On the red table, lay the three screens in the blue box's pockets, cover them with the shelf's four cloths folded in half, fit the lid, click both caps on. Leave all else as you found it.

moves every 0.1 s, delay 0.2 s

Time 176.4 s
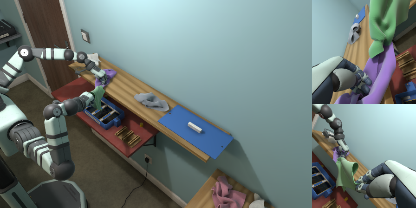C543 R420708468489591540544468584000t512539604i519546606m503543606r489539602e413716384 L420747554514599497406514531000t509440595i516461600m505469599r490465600e322691551

R502503497501497501500
R502503497501497501500
R502503497501497501500
R502503497501497501500
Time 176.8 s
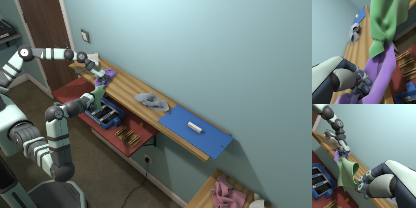C543 R421709467487590541541467585000t512539604i519546606m503543606r489539602e413719383 L420747554513599497406514531000t509440595i516461600m505469599r490465600e322691551

R503503497501497501500
R503503497501497501500
R502503497501498501500
R502503496501498501500
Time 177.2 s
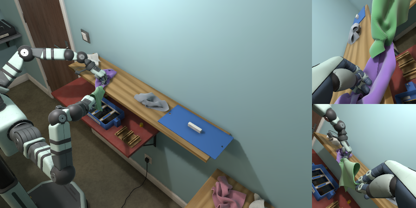C543 R421711466485589542538466586000t512539604i519546606m503543606r489539602e413722383 L420747554513599497406514531000t509440595i516461600m505469599r490465600e322691551

R502503496501497501500
R502503496501497501500
R502503496501497500500
R502503497501497500500
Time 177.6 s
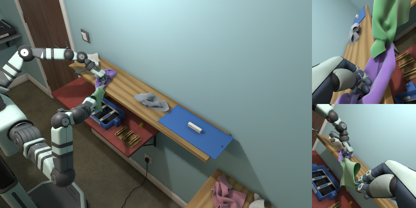C543 R422713465482588543536465587000t512539604i519546607m503543606r489539602e412725382 L420747554513599497406514531000t509440595i516461600m505469599r490465600e322691551

R502503497501497501500
R502503496501497501500
R502503496501497501500
R503503496501497501500
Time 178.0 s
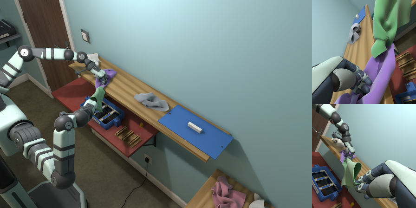C543 R423715463480588544532464588000t512539604i519546607m503543606r489539602e412728381 L420747554513599497406514531000t509440595i516461600m505469599r490465600e322691551

R503503496501497501500
R502503496501497501500
R502502496501497501500
R502502495501497501500
